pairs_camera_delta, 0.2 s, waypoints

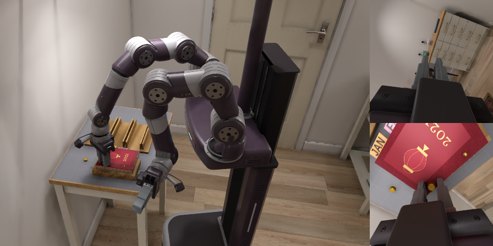R -321 152 1339, -5 79 61, 71 46 -54, 24. L -138 248 993, -34 61 -71, -15 71 69, 14. Base. Camera 1018, 5 -79 -61

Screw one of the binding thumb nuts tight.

R: position x=+0 y=+0 z=+0 rotation rx=+0.1 ry=-0.6 rz=-0.5 grip=+6 | L: position x=+0 y=+0 z=+0 rotation rx=-0.1 ry=+0.0 rz=+0.0 | base forward=+0 left=+0 turn_left=+0.0
